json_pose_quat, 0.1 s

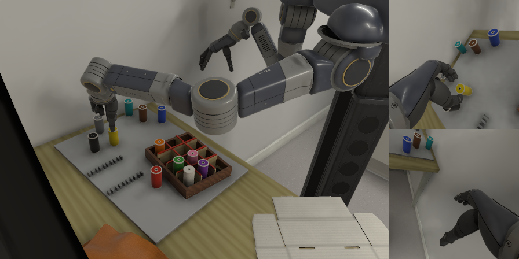R 325 -316 112, 0 0 -100, 100 0 0, 96, tips 15 -12 123, 21 106 124, 4 106 125, -13 107 122, -28 104 102. L 647 90 90, 0 0 -100, -30 95 0, 40, tips 15 -19 124, 24 -74 126, 7 -74 126, -9 -40 66, -21 -39 59. Base. Camera 384 872 627, 1 -82 -57, -100 -5 5
{"right": {"position": [0.325, -0.316, 0.112], "rotation": [0.001, -0.707, -0.707, 0.000], "gripper": 0.096, "thumb": [0.015, -0.012, 0.123], "index": [0.021, 0.106, 0.124], "middle": [0.004, 0.106, 0.125], "ring": [-0.013, 0.107, 0.122], "little": [-0.028, 0.104, 0.102]}, "left": {"position": [0.647, 0.090, 0.090], "rotation": [0.000, -0.152, 0.988, 0.002], "gripper": 0.040, "thumb": [0.015, -0.019, 0.124], "index": [0.024, -0.074, 0.126], "middle": [0.007, -0.074, 0.126], "ring": [-0.009, -0.040, 0.066], "little": [-0.021, -0.039, 0.059]}, "base": [0.000, 0.000, 0.000]}

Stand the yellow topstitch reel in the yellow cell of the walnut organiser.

{"left": {"position": [0.647, 0.091, 0.089], "ring": [-0.010, -0.040, 0.066]}}
